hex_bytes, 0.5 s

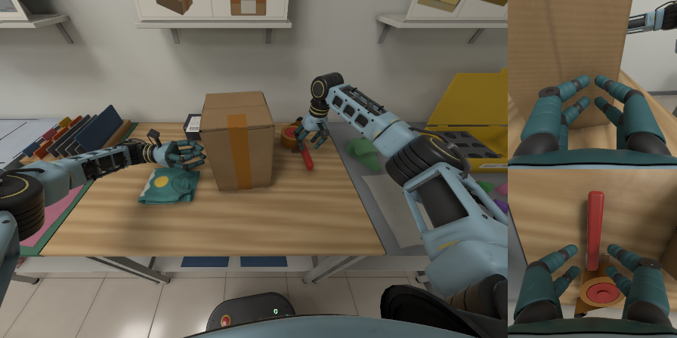R 210 436 513, 0 100 4, -99 0 -13, 40, tips 19 -28 131, 19 28 131, -19 28 132, -19 -28 131. L -172 378 387, 100 0 -5, -5 0 -100, 5, tips 19 11 131, 19 -11 131, -19 -11 132, -19 11 131. Base. Head -9 49. Camera 513, 0 75 66, 100 0 0

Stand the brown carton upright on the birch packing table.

8128077D578F810876D9E8008A380280076B80180075B8018008A8800800800800800800800F3C800800800800800800800800800800800800800800800800800
